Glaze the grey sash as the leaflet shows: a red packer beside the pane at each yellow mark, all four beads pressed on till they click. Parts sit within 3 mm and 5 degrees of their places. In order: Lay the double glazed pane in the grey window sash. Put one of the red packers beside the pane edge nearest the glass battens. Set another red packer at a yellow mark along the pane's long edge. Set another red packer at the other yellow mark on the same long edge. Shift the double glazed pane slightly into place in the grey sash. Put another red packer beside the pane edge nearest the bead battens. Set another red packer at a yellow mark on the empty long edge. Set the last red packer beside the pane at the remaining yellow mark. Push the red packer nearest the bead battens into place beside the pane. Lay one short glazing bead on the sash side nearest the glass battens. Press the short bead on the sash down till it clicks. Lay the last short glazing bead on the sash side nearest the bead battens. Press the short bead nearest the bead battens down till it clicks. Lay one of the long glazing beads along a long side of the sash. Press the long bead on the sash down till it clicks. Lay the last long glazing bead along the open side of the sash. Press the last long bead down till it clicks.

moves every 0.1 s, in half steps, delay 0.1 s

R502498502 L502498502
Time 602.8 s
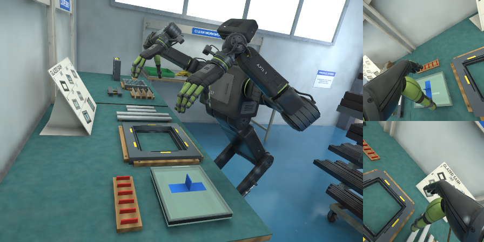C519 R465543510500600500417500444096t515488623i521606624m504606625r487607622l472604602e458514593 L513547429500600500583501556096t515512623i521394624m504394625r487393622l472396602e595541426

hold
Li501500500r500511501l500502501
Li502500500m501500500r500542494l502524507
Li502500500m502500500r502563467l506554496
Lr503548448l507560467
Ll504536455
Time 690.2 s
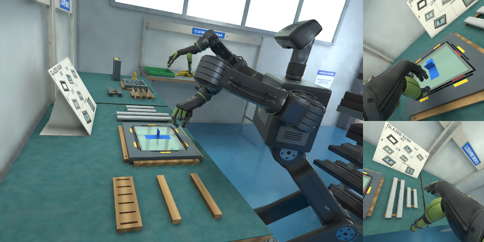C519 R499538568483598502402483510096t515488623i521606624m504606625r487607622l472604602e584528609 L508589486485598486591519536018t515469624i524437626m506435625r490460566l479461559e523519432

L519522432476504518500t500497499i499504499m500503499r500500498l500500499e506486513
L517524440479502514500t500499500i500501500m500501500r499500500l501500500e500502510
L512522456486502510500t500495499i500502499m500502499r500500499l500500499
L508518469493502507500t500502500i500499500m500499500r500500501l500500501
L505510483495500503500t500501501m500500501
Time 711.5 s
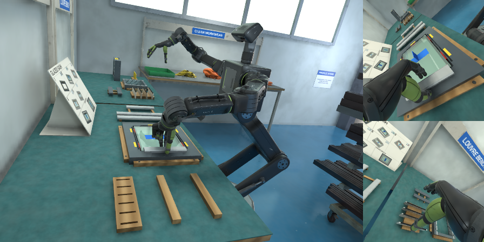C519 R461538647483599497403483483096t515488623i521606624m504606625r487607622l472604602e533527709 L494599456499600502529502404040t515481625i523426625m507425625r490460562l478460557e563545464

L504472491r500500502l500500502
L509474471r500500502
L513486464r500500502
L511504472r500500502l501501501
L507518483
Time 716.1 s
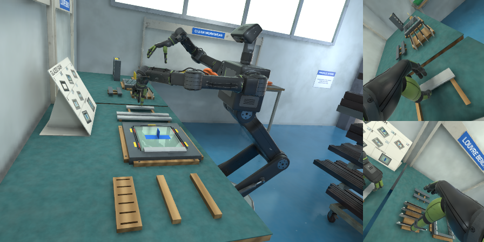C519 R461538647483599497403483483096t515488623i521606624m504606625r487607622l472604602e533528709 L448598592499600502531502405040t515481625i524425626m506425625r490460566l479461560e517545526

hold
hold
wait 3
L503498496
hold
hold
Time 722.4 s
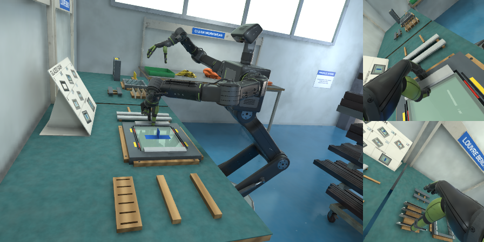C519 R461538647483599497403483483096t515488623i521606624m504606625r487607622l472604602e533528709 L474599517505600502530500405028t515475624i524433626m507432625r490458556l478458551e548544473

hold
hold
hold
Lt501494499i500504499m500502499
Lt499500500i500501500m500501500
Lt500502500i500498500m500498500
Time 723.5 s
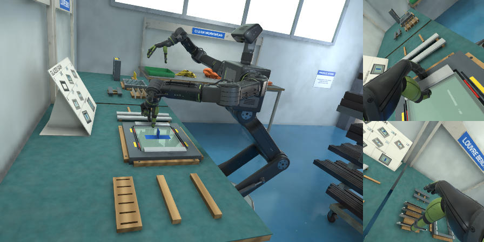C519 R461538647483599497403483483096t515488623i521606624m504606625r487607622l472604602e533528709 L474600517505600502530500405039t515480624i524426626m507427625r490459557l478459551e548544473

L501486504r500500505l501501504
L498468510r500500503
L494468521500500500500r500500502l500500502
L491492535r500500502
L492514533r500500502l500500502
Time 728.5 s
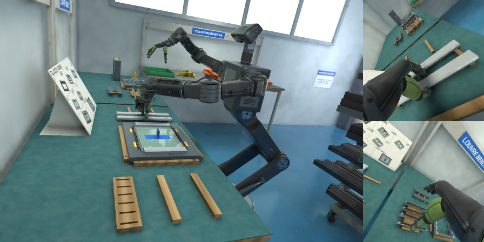C519 R461538647483599497403483483096t515488623i521606624m504606625r487607622l472604602e533528709 L461604548499600502530503405029t515476625i524431626m507432626r490460566l479460559e532547489

Lt500492498i499505498m499502498r500500498l500500499
Lt501487497i499506499m499503498r500500497l500500497
L502490498t501487497m500505498r500500497
L502478498r500500497l501500498
L501464492502492500500i499507498r500500497l501499498e508476489
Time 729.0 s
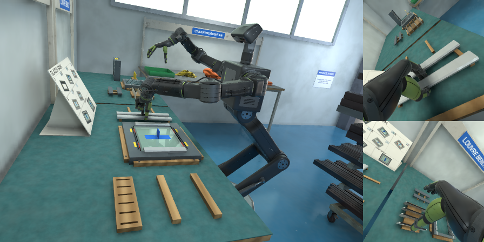C519 R461538647483599497403483483096t515488623i521606624m504606625r487607622l472604602e533528709 L461603548499600502530503405028t515475624i524432626m507432625r490460563l479460556e533546489

L502456478502480500500r500500497l500499498
L503456464500470500500r500500497l500500498
L502458458500464500500r500499497l500500498
L501462453500464500500
L501468451500464500500r500499498l500499498
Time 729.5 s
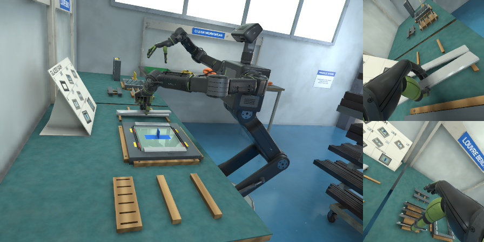C519 R461538647483598497403483483096t515488623i521606624m504606625r487607622l472604602e533528709 L461592539498600503555503417027t515475624i524433626m507432625r490459558l479459553e540538480

L501474449500464500500
L502480445500464500500e529472477
L503486442500466500500t502488497r499499499l500499499
L503490440500464500500
L502496437500464500500
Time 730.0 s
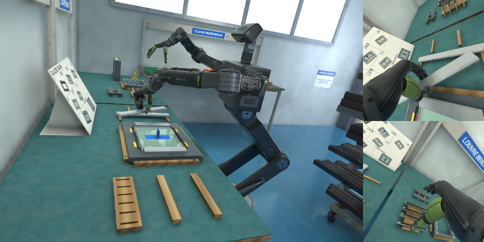C519 R461538647483599497403483483096t515488623i521606624m504606625r487607622l472604602e533528709 L461588523497600502580503440027t515475624i524432626m507432625r490458556l478458551e548532473

L502498437498464500500r500498499
L502498437498464500500
L502496437500466500500e523486488
L502498435500466500500
L502498435500464500500
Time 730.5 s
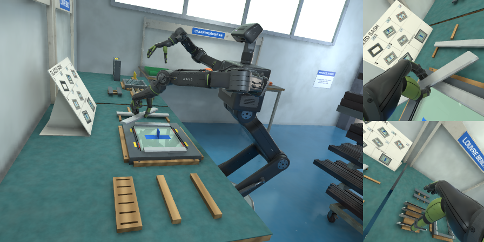C519 R461538647483599497403483483096t515488623i521606624m504606625r487607622l472604602e533528709 L461588506497600501596503471027t515475624i524432626m507432625r490457556l478458551e555529469

L501498439500464500500
L501498439498464500500
L501500441498464500500
L501502449500464502500
L501508451500466502500e504496499
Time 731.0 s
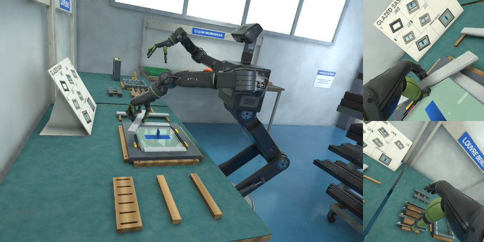C519 R461538647483598497403483483096t515488623i521606624m504606625r487607622l472604602e533528709 L461588489496600500600504505027t515475624i524432626m507432625r490457556l478458551e559528467

L503514450498468500500e502496500
L502518456498470500500e498500502
L501522464500474500500
L500518478500484500500
L501508492500494500500
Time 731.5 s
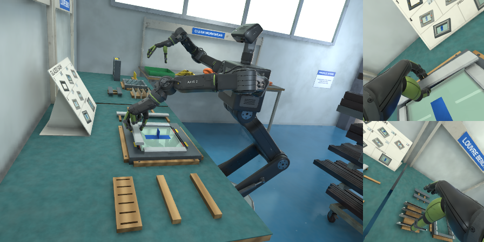C519 R461538647483598497403483483096t515488623i521606624m504606625r487607622l472604602e533528709 L461594478496600500595503530027t515475624i524432626m507432625r490457556l478458551e559529467

hold
hold
L502496500
L500500498502500498500
L499508496505498497500
L498512498507500497500
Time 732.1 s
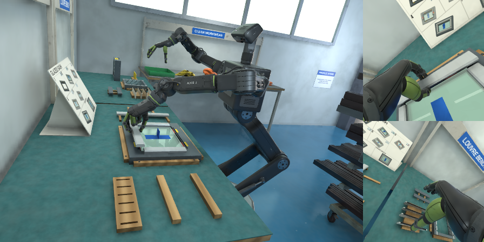C519 R461538647483598497403483483096t515488623i521606624m504606625r487607622l472604602e533528709 L461595478498600501595502531027t515475624i524432626m507432625r490457556l478458551e558530468

L500512500
L502508500
L506506501
L508506501
L506508501
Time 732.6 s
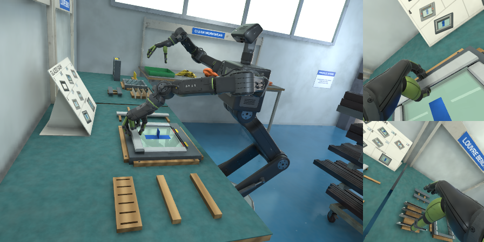C519 R461538647483599497403483483096t515488623i521606624m504606625r487607622l472604602e533528709 L460598478498600503595500530027t515475624i524432626m507432625r490457556l478458551e558531468

L502506500
hold
hold
hold
hold
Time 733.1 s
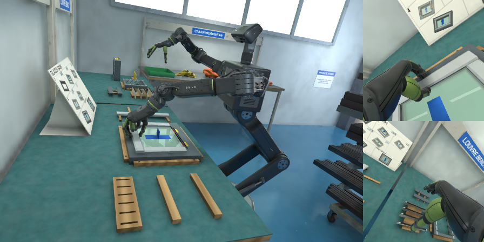C519 R461538647483599497403483483096t515488623i521606624m504606625r487607622l472604602e533528709 L461599478498600503595501530027t516475624i524432626m507432625r490457556l478458551e558532467

hold
Lt500488498m499505499
L504496503
hold
L502498500
hold
Lt500491498i500505499m500504499
Lt500497500i500502500m500501500
Lt500501500i500499500m500499500
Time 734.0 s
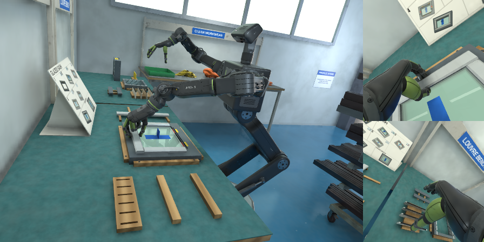C519 R461538647483599497403483483096t515488623i521606624m504606625r487607622l472604602e533528709 L461599478498600503595501531028t515475625i524432626m506431626r490457556l478458551e558532467

Lt500503500i500497500m500497500
Lt500505500i500495500m500495500
Lt500506500i500495500m500494500r500502504l501502503
Lt500503500m500497500l500501503
Lr500502507l500501504
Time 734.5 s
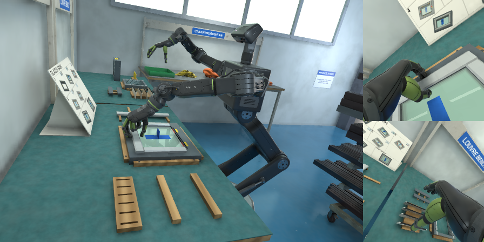C519 R461538647483598497403483483096t515488623i521606624m504606625r487607622l472604602e533528709 L461599478498600503595500531041t515481625i524426626m506425626r490459559l478459553e558532467

L502494500r500500504l500501502
L496478499r500500504l500500502
L487464495i500501500l501502503
L473478493r500500502
L465504489r500500502l501501503
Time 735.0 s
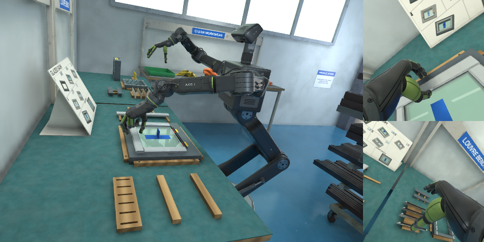C519 R461538647483598497403483483096t515488623i521606624m504606625r487607622l472604602e533528709 L458595477498600503595501531040t515481625i524426626m506425626r490459565l479461558e556531469

L477520492
L494522497r500501501
L502528498e491506504
L504534499
Lt502496500
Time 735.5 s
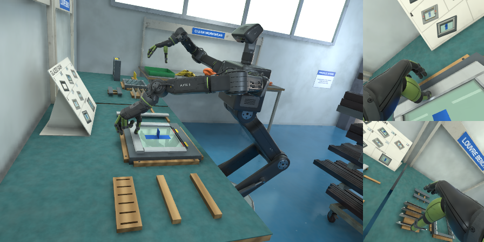C519 R462537647483598497403482483096t515488623i521606624m504606625r487607622l472604602e533528709 L454597477498600504595501530042t513483625i524426626m506425626r490460566l479461560e552532471

L505534497498498500500t503496500
hold
hold
L503502496t504496500
L502472500498502502500
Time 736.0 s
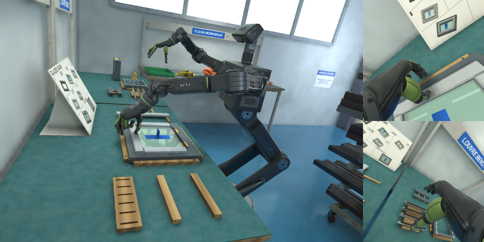C519 R462538647483598497403483483096t515488623i521606624m504606625r487607622l472604602e533528709 L455597477500600504595499531039t515480624i524426626m506425626r490460566l479461560e552531471

L499454518499512504500
L504452542499522504500t499501500
L508464554499530504500t498502500
L506476556498532502500e500492502
L503488562500534500500e493492507
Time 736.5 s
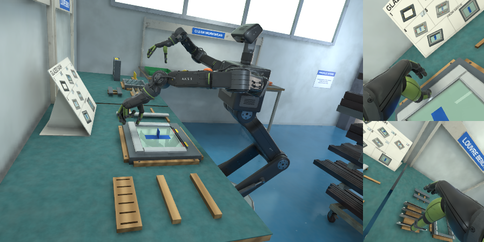C519 R462538647483598497403483483096t515488623i521606624m504606625r487607622l472604602e533528709 L455587487498600503599501510039t515480624i524426626m506425626r490460566l479461560e554529470

L502492567500536500500
L503496572500536502500
L506498576502536502500
L506498578502536500500
L504498578500536500500
